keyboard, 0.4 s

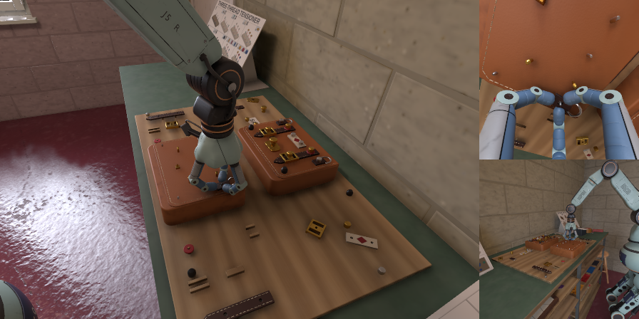R -29 435 441, 2 100 1, 93 -2 36, 16, tips 0 -16 131, 14 8 131, -14 8 131. Base. Camera 503, 2 63 78, 100 -3 0

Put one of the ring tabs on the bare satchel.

> z8 thumb 0 -6 0 index 10 4 4 middle -9 3 2
